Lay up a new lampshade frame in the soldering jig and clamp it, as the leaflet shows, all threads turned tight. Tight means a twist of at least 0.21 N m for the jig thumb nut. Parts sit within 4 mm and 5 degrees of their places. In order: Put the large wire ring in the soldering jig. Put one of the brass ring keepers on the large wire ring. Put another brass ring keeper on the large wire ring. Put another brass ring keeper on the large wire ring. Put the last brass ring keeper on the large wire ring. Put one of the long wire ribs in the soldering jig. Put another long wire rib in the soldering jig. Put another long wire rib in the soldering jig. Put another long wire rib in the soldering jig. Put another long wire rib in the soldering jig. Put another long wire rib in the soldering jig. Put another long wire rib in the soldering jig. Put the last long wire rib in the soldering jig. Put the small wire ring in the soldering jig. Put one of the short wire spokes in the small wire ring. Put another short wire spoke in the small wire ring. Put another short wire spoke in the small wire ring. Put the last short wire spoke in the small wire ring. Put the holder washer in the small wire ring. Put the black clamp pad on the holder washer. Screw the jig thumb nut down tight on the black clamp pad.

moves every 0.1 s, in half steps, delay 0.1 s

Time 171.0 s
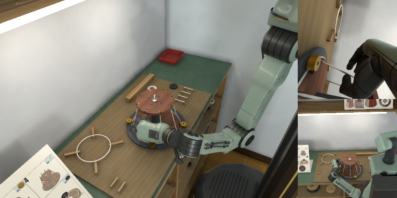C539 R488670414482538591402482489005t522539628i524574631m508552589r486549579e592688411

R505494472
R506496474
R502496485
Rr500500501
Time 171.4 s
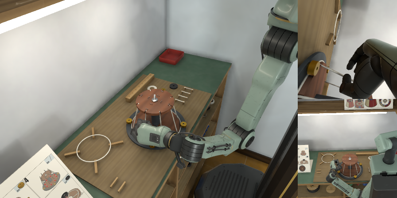C539 R489669409482538591402482488005t522539628i524574631m508552589r486549579e591687408

hold
hold
R500498500
R500492500e502492501
R500484500e502482501
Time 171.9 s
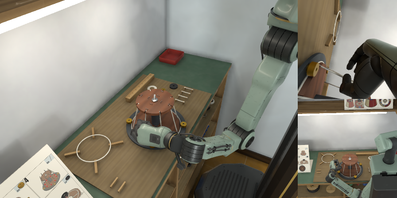C539 R489669409482538591402482488004t522539628i524574631m508552589r486549580e590686408

R500476500e502474501
R500468500e502468501
R500458500e500462500
R500452500e498458499
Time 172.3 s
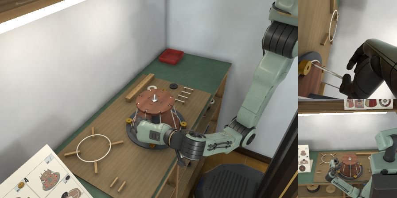C539 R489663409482538591402482488004t522539628i524574631m508552589r486549580e590679408

R500448500e498458499
R500452500e498458499
R502458500e500460500
R500460502e502460501
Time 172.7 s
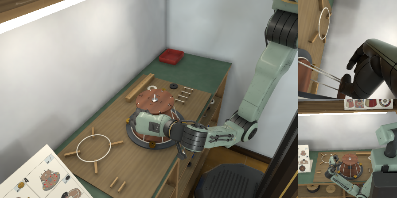C539 R489652409482538591402482488004t522539628i524574631m508552589r486549580e590670408

R500460502e502460501
R500462500e502460501
R500460500e500460500
R500460500e500460500
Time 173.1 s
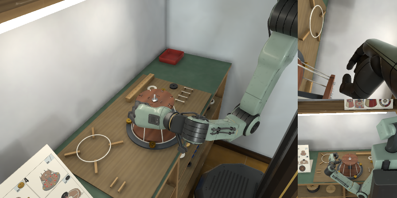C539 R489643409482538591402482488004t522539628i524574631m508552589r486549580e590661408

R500458500e500460500
R500460500e500460500
R500462500e502460501
R500460500e502458501
